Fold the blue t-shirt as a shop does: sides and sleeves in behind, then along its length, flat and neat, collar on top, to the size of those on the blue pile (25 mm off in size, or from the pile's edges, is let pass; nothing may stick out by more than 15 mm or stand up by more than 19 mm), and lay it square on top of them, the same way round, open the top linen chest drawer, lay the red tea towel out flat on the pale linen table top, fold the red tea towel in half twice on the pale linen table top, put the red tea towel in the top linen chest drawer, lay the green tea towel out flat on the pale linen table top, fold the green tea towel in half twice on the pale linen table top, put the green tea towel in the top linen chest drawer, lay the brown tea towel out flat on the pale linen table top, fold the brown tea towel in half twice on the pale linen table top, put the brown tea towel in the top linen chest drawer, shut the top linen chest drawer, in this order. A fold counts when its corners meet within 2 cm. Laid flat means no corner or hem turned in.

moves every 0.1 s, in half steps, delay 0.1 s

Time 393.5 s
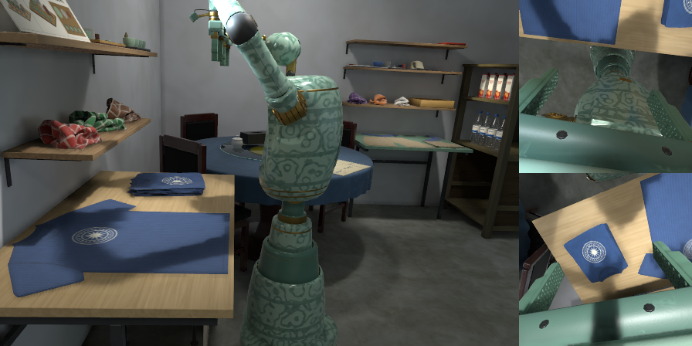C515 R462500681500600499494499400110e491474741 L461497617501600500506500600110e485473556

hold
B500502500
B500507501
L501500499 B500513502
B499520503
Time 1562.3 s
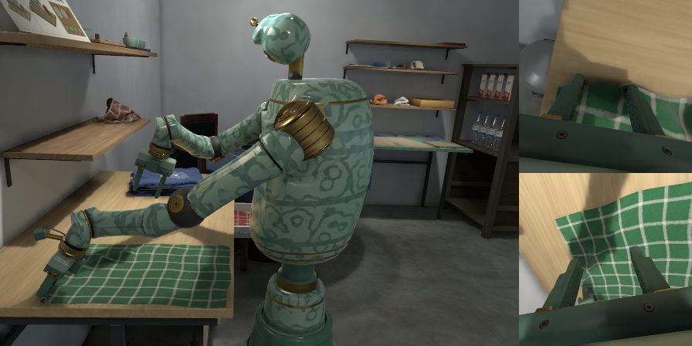C515 R414601543469595499595531503059e462574604 L366646477446584498497500600053e462578458

L501472501501502499500
L506466500501502496500
L508462500
L508462500498500496500
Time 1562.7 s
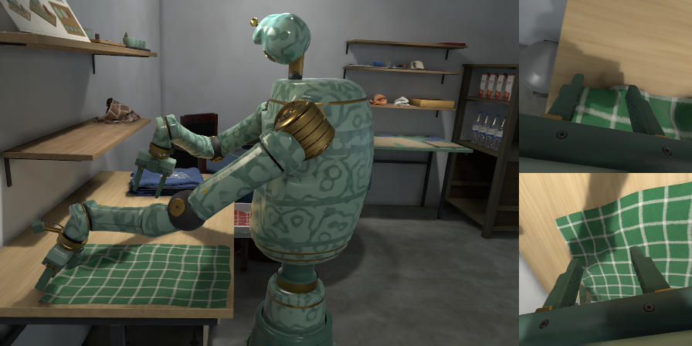C515 R414601543469595499595531503059e462574604 L366640477447585499498500600053e463580455

L507462501500500494500
L507462501500500494503
L508464500498506493500
L510464498493514490500
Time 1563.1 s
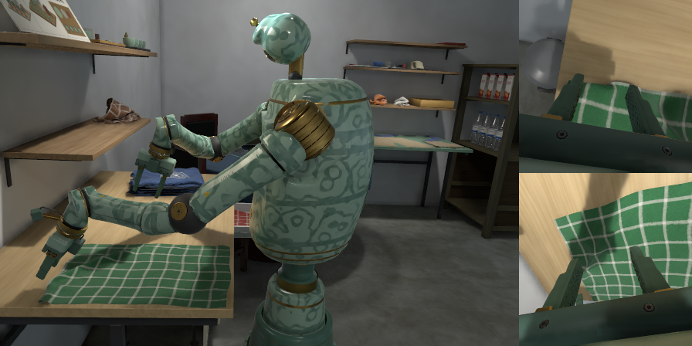C515 R414601543469595499595531503059e462574604 L368632477450587499499500600056e463580454

L508464500491516489500
L508464500493518487500
L510466501493518487500
L510462498494518489503
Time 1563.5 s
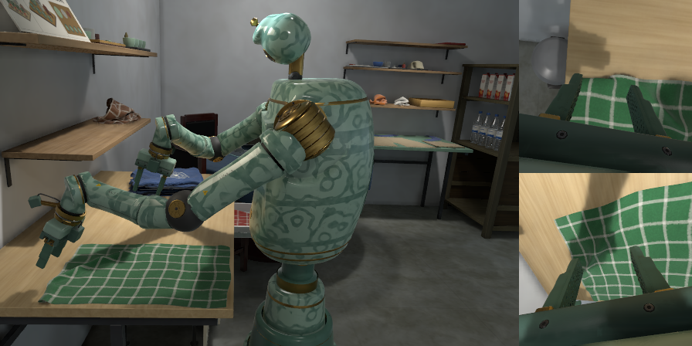C515 R415601543469595499595531503059e462574604 L370625477458591500511505599056e461577453

L510464498494516489500
L510464498493516487500
L510464501491518489500
L510466501491516489500e484476499
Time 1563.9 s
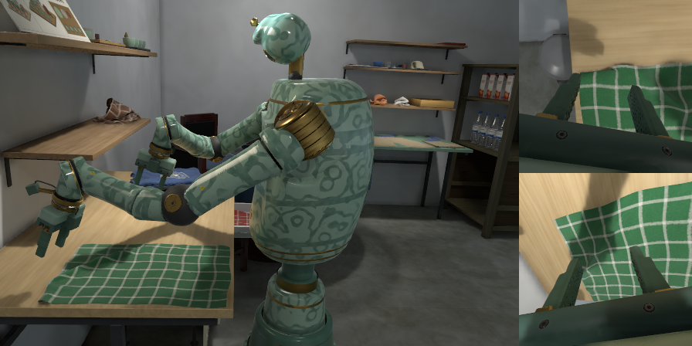C515 R415601543469595499595531503059e462574604 L372617477465594500524509597059e458573454

L506478500496510493500e489482497
hold
hold
hold
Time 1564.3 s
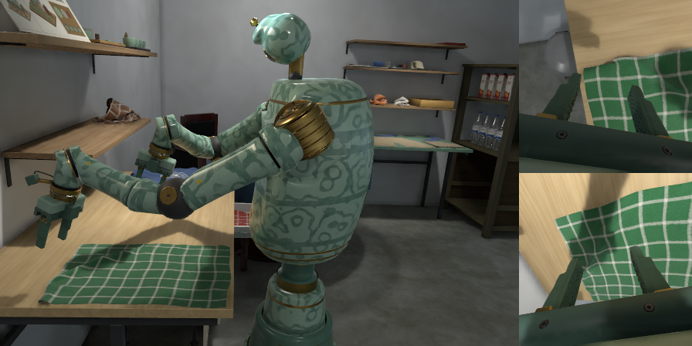C515 R415601543469595499595531503059e462574604 L373614477469595499531511595059e457571454

R484514499500500503492 L518510501502496504500
R466530498500500506484 L537522502503492506500
R462538497500500506500 L542528502504490507500
R462536497499500507492 L541528503503492508500
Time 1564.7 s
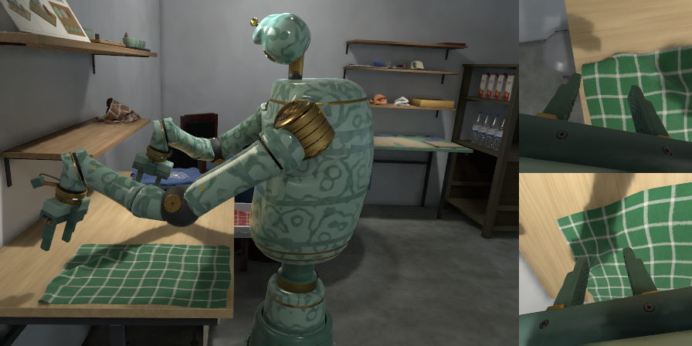C515 R410605543467594500594533503043e463578601 L377617477466594500527510596059e463579451

R463540498500500508500 L538530503503492508500
R466540498500500508491 L534528502504492507497
R470540497499500507500 L530530501504490507500
R472542498499500507492 L527532501504490507500
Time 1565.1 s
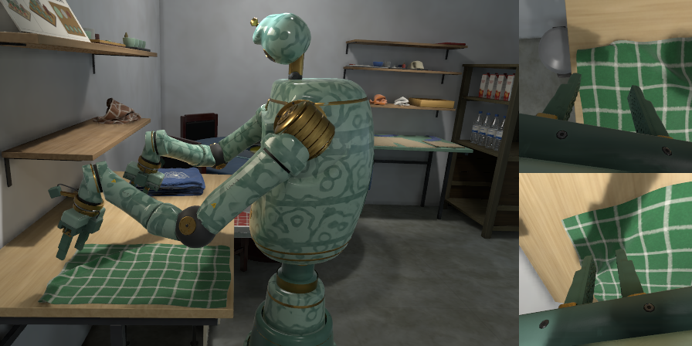C515 R402614543463593500593537503026e465581598 L385623478461592500520509598056e471588448

R474542498500500508500 L523530502502492507500
R476544499500500508492 L520530502502492507500
R480544498497500509500 L516530501503492508500
R482546499499500507500 L511532500504490507500
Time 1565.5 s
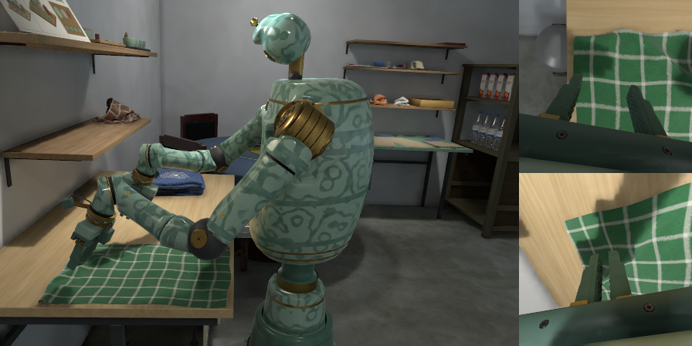C515 R397623542459591500591541502010e467583597 L390629478456590499513508599056e477593446

R484548499500500506500 L506534500506490506500
R486552500500500506496 L506536500506490503500
R487556499499500504500 L506536500506490500500
R490556499499500504495 L504538501506488500500
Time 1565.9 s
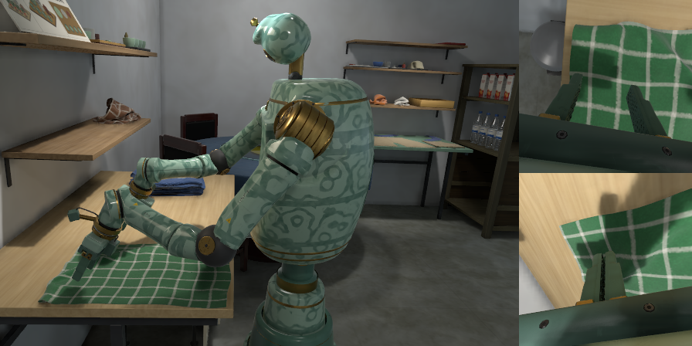C515 R394634542455589500589545502003e468585595 L391637478453588499506504600056e481595446

R493548499499500504500 L504534501506488500500
R496542499 L503530500506490500500
R499532499500500503500 L503522500504494501500
R500522500 L503518500
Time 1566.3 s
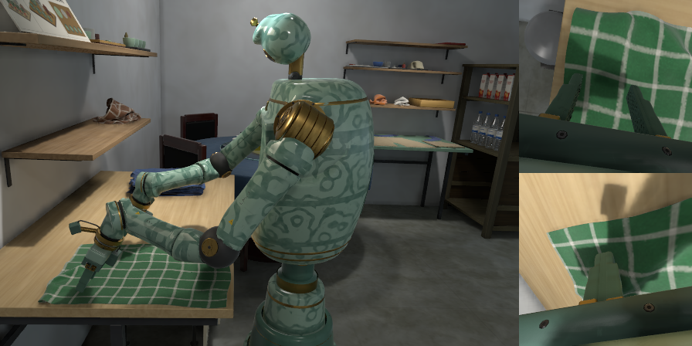C515 R392644542454589499589546502000e469587593 L391644478454589499498500600056e482597447

R500516500 L503516500
R500514500 L501514499
R501510499 L501510499
R501506499 L500508500
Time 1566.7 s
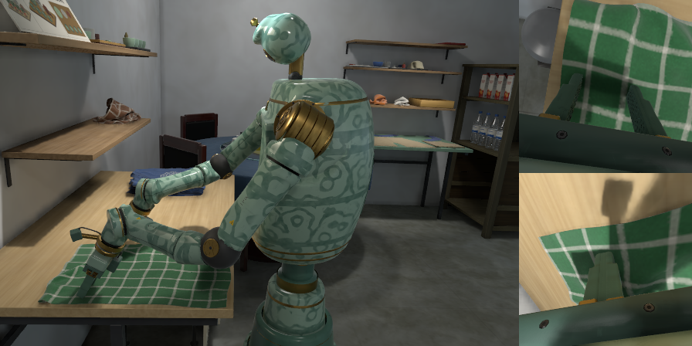C515 R392648542453588499588547502000e469588592 L392647478453588499498500600056e482597447

R501502501
hold
L501504501501500499497
L501504501501500499496
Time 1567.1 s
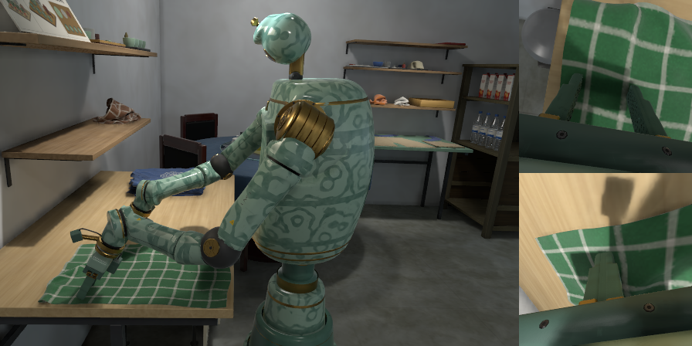C515 R392648542453588499588547502000e470588592 L392647478453588499498500600054e482597447

hold
L501504501
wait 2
L501504501500500500503
hold
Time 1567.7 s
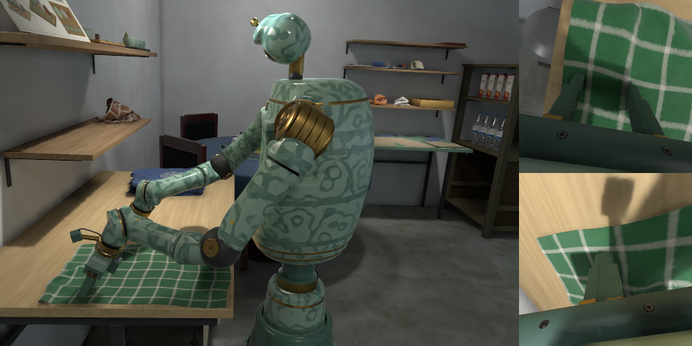C515 R392648542453588499588547502000e470588592 L392648478453588498498501600055e482597448

R497500500 L503504500501500499497
hold
hold
L501504501
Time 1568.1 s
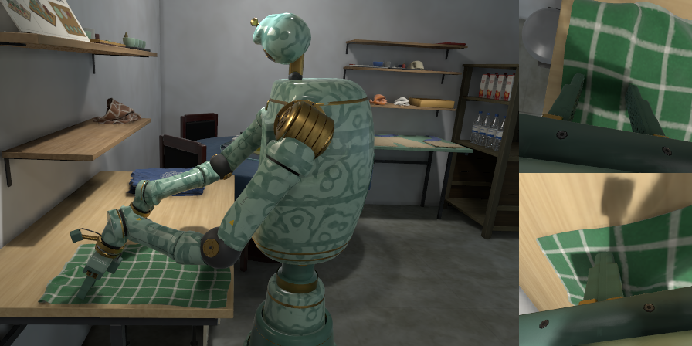C515 R392648542453588499588547502000e469588592 L392648478453588498498501600052e482597447

hold
hold
L501504501501500499503
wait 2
L501504499500500500497
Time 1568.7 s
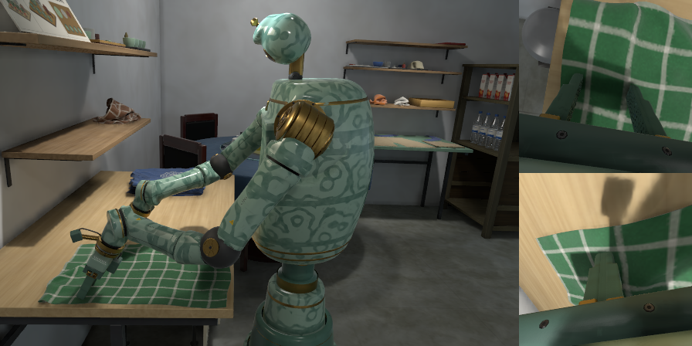C515 R392648542453588499588547502000e469588592 L392648478453588499498501600055e482597448

hold
L506504500
L510504501
L513504501
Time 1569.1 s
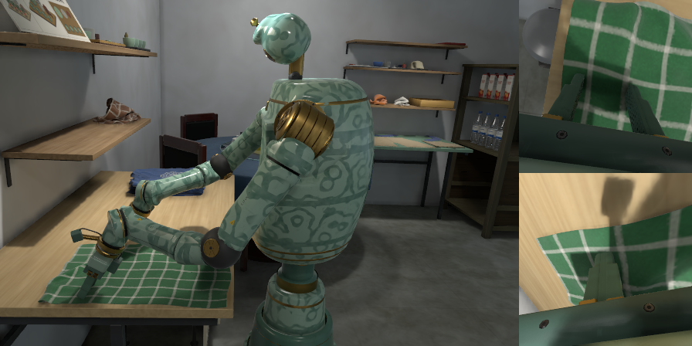C515 R392648542453588499588547502000e469588592 L392648478453588498498501600052e483597447

L514504500
L514504500501500499503
L514504500
R506498500 L513504498
